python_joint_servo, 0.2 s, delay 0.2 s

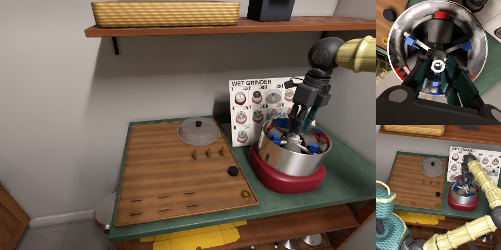R joints 138 48 47 105 -61 -80 11, 707 -290 212, 0 0 -100, 52 -85 0, 25. Torso joints 559. Base. Head 8 34. Camera 138 11 566, 82 11 -56, 14 -99 0
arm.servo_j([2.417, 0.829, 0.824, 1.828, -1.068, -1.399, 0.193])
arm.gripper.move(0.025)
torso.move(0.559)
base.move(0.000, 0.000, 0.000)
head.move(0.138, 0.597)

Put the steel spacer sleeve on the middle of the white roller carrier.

arm.servo_j([2.393, 0.835, 0.817, 1.844, -1.091, -1.371, 0.203])
arm.gripper.move(0.000)
torso.move(0.558)
head.move(0.136, 0.597)
